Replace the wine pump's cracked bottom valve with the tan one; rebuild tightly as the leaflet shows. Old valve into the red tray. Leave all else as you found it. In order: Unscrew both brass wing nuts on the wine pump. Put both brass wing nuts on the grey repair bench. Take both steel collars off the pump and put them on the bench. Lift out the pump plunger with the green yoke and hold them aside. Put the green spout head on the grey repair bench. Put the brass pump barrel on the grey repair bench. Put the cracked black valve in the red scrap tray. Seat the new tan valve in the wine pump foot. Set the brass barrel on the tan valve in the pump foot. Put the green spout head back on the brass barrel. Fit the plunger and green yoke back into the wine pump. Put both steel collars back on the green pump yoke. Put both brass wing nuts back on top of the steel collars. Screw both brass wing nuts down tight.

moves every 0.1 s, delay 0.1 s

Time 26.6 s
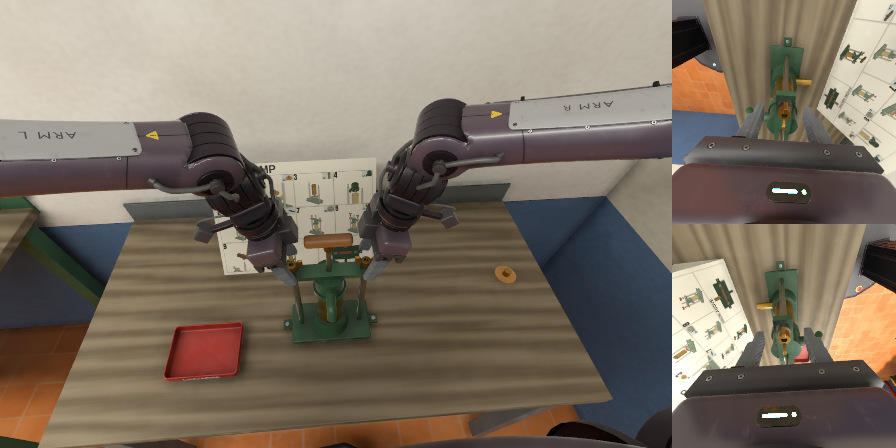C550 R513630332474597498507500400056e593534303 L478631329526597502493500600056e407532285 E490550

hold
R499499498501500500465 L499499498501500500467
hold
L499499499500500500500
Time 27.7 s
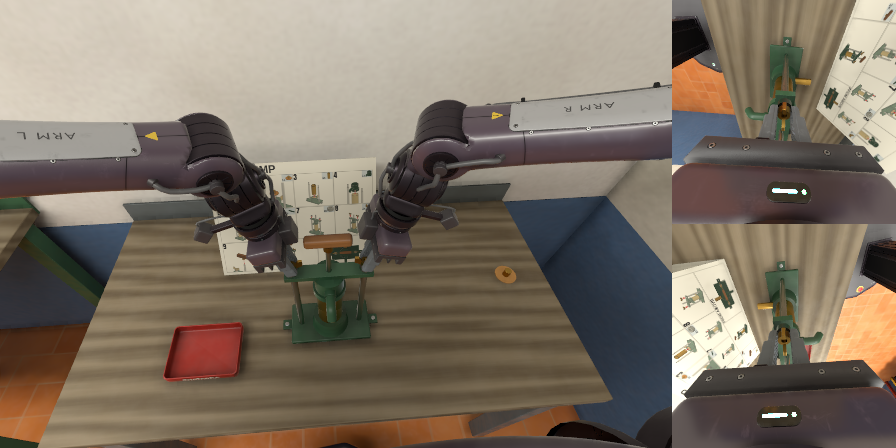C550 R513631332474597499507500400017e593534302 L478631329526597502493500600017e407532284 E490550

R502484493500500500508 L498484493
R509487478 L494487477
R516494462 L489493461e478494483
R520503455e524504481 L487503453e477498482
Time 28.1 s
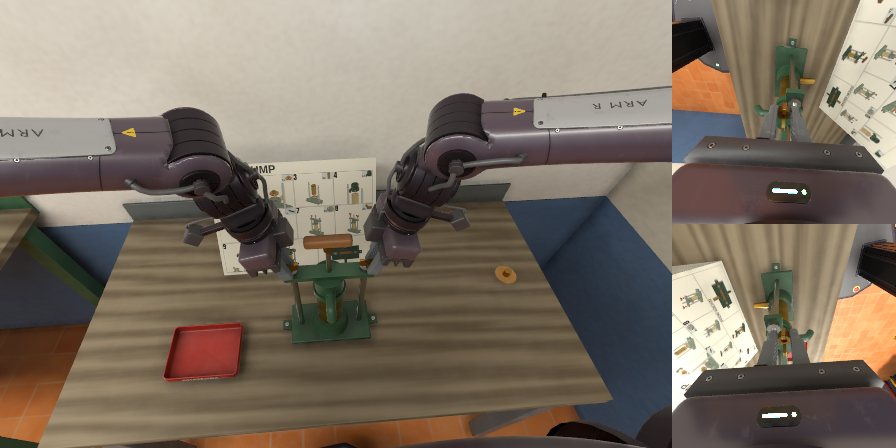C550 R516626325474596499507501400017e597533299 L477626322526597502493500600017e403530281 E490550

R519513455 L487513452e477505484
R515528464e516520490 L489528461e484515492
R512541474e511533497 L491541473e492522500
R508548483e505535502 L495549483e499527507
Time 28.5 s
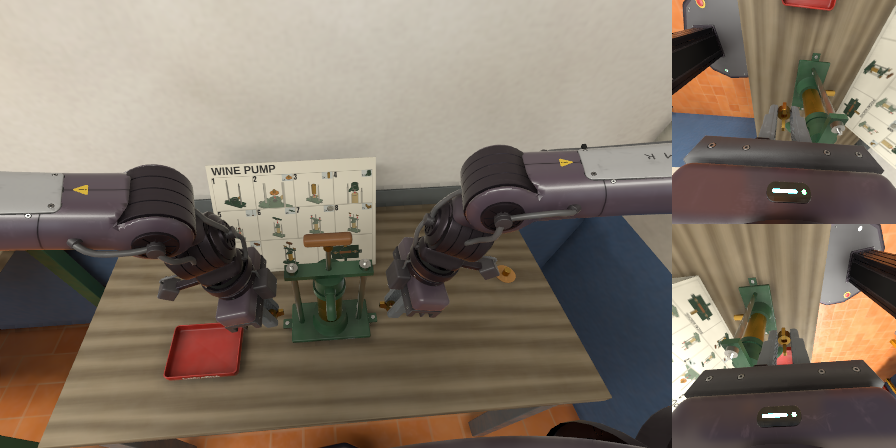C550 R523635309474597499507501400017e607538293 L471635305526597502493500600017e394532276 E490550

R505551489e499529505 L497551488
R504552490500500500500e496530506 L497551490e500540507
R504551490e494529505 L497551490e496548502
R503551491e492527506 L497552490e498547499
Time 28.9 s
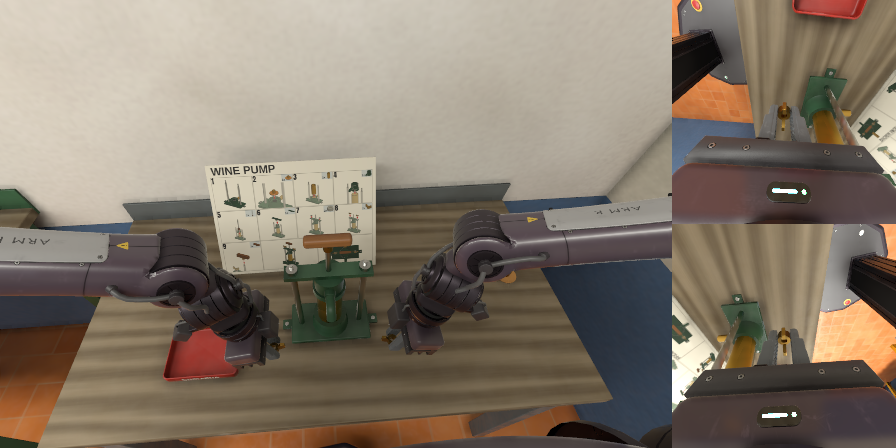C550 R525655304474597498507500400017e608552293 L470655300526597502493500600017e393546278 E490550

R503551492e492531504 L497552491e504541499
R502552493 L498552494e505541497
R502551495 L499550496e508539497
R501542498 L499542497e510529499
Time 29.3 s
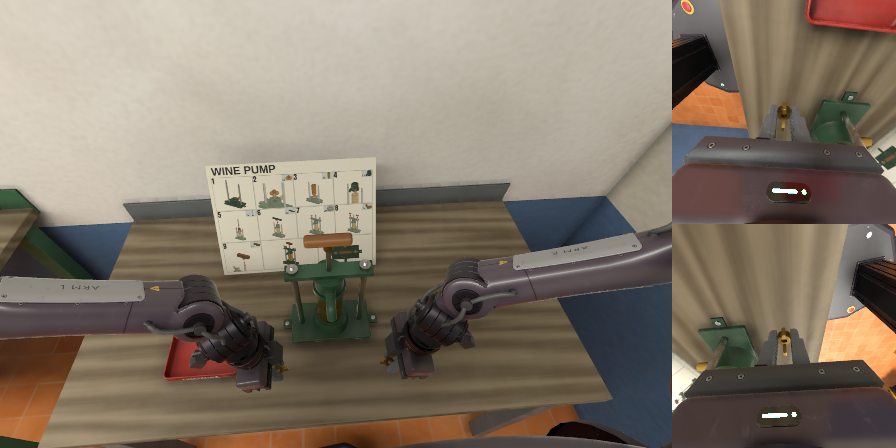C550 R527679301474597498507500400017e604565295 L469679297526597501493500600017e394566278 E490550

R500532499 L499532498e510520501
R500520499 L500521499
R500511499 L500512499
R499504499
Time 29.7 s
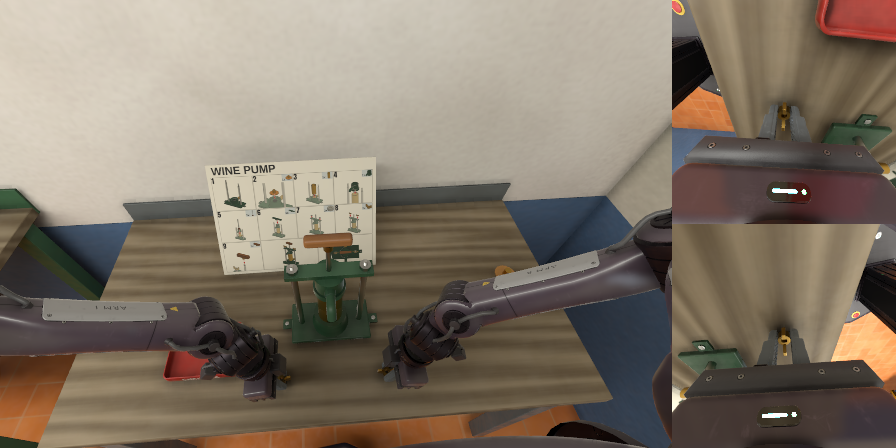C550 R527694300474597498507500400017e599573297 L469694296526597502493500600017e398576277 E490550

hold
hold
R500501500500500500525 L499501499500500500525
hold
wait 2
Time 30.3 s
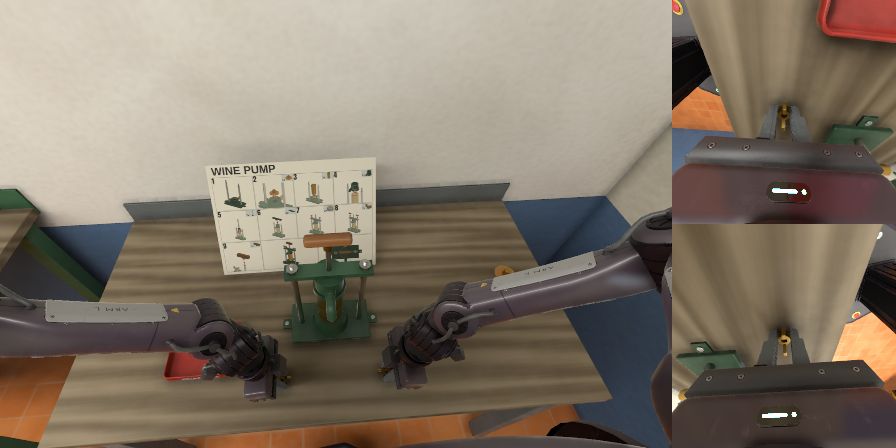C550 R527695301474597498507500400017e598574298 L469695297526597502493500600017e399577278 E490550

hold
hold
R499499504 L501499496
R499492502 L500492497
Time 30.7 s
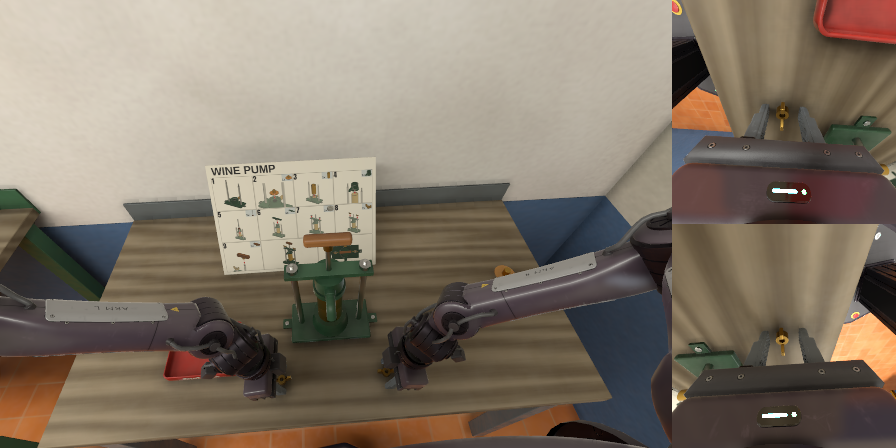C550 R527695300474597498507500400042e599574298 L469695297526597502493500600042e399576278 E490550

R499482499 L500481499
R500466499 L500466500
R499453500 L501454500e489473500
R498447502 L501447502e490469500
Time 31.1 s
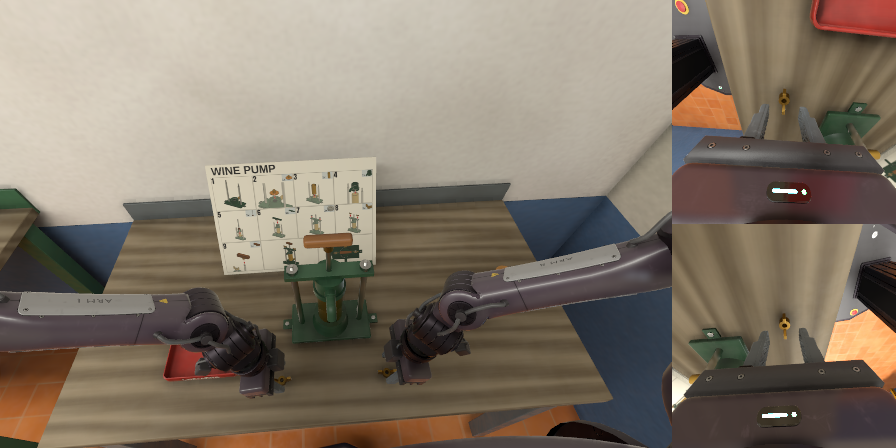C550 R527684301474597498507500400042e602570296 L469684296526597502493500600042e396572277 E490550

R498446504 L501446505e491469499
R497446506 L501446507e493471498
R496446507 L502446507e495472498
R496446507 L502446507
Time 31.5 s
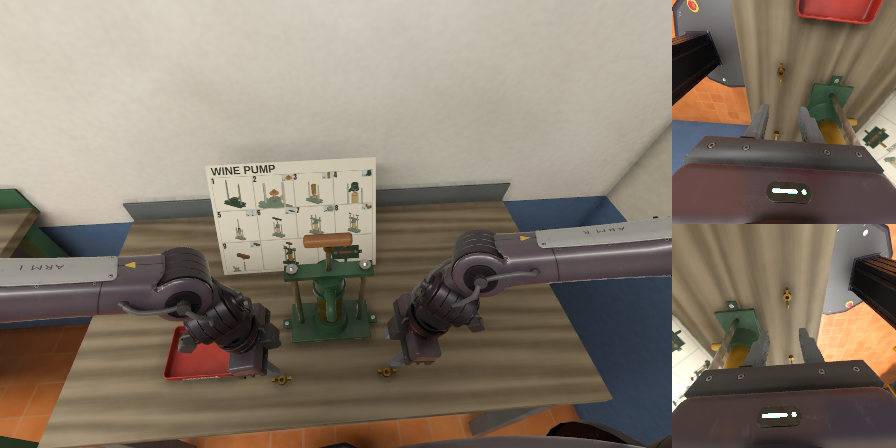C550 R526660303474596499507501400042e608559292 L470660299526597502493500600042e391558276 E490550

R496446507 L502446508
R495446508 L503447509e500471498
R493448512e496478503 L504449513e505471501
R489455522e488478511 L507455523
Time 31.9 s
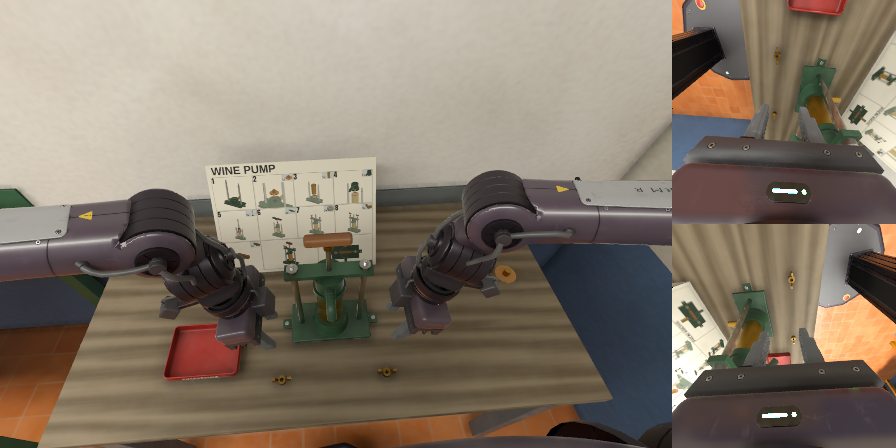C550 R524636307474596499507501400042e611550290 L471636304526597502493500600042e389546274 E490550

R484464533 L509465534
R480479541 L511480544
R479494544 L513494548
R483510536 L511510538
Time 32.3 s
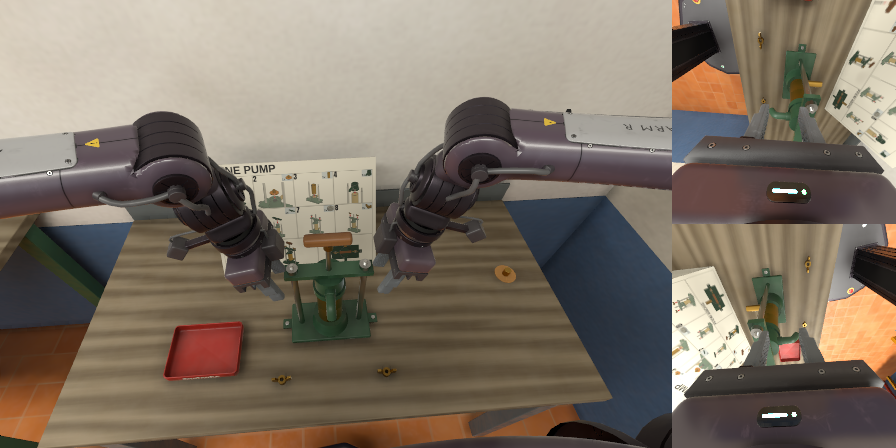C550 R518624321474597498507500400042e604543297 L475624318526597502493500600042e395538279 E490550

R489521523 L507522524
R494522509 L503523510e511509509
R498516500 L500516501
R500507498 L499507498
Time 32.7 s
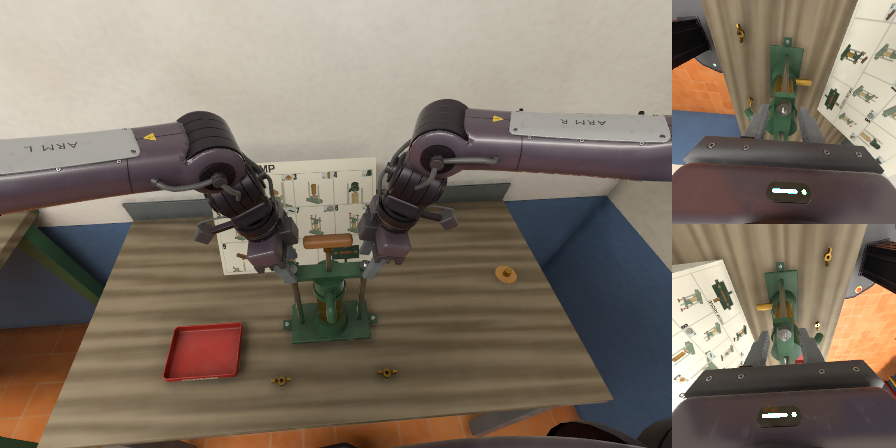C550 R513632331474597498507499400042e596545302 L478632329526597501493501600042e404541284 E490550

L499502497
hold
R499500499500500500476 L499500499500500500476
R499500499
